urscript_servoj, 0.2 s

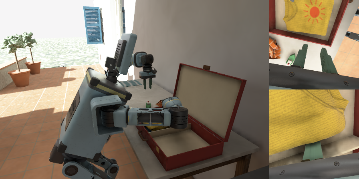R joints 121 29 -100 105 73 -77 -13, 535 -101 826, 25 1 -97, 97 2 25, 0. L joints 152 29 -89 106 121 -97 -10, 416 91 1092, 1 0 -100, -100 -1 -1, 32. Torso joints 353. Base. Camera -52 -1048 1480, 29 91 -31, 95 -31 -3
servoj([2.1088, 0.5106, -1.7391, 1.8243, 1.2795, -1.3397, -0.2220]) # right
rq_move(255) # right
servoj([2.6614, 0.4976, -1.5540, 1.8456, 2.1104, -1.6954, -0.1696]) # left
rq_move(181) # left
set_torso([0.353])
set_base([0.000, 0.000, 0.0000])

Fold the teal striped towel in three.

servoj([2.1067, 0.5000, -1.7355, 1.7967, 1.2834, -1.3372, -0.2394]) # right
set_base([0.000, 0.000, 0.0001])
